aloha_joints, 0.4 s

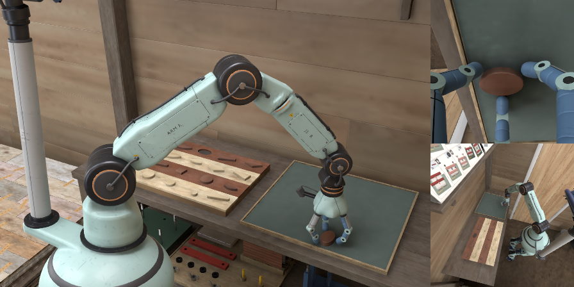R joints 49 46 88 8 41 -21, 352 -430 29, 0 0 -100, 83 -56 0, 55, tips 0 -36 146, 31 18 147, -30 18 147. Torso joints 286. Base. Camera -700 -723 904, 75 47 -48, 52 -86 -3
[0.853, 0.811, 1.536, 0.146, 0.715, -0.365, 0.39, 0.000, -0.036, 0.146, 0.031, 0.018, 0.147, -0.030, 0.018, 0.147, 0.286, 0.000, 0.000, 0.000]

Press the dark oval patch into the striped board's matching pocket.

[0.853, 0.811, 1.536, 0.146, 0.715, -0.365, 0.30, 0.000, -0.029, 0.146, 0.024, 0.014, 0.146, -0.024, 0.014, 0.146, 0.286, 0.000, 0.000, 0.000]
